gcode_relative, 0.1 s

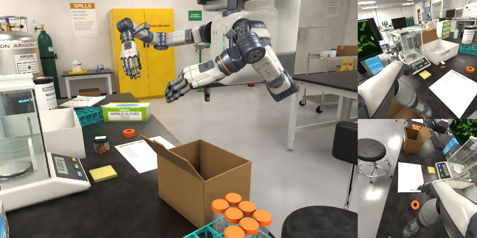R 425 -162 1078, -27 -10 -96, 33 93 -18, 96, tips 15 -12 123, 21 106 124, 4 106 125, -13 107 122, -28 104 102. L 397 375 1069, 9 -53 -84, -97 15 -19, 96, tips 15 12 123, 21 -106 124, 4 -106 125, -13 -107 122, -28 -104 102. Camera 691 1105 1249, -32 -90 -30, -94 35 -3

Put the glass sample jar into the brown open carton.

T2 G91 G1 X17.8 Y-19.2 Z-7.0 A-0.3 B-0.6 C-2.9 S96.0
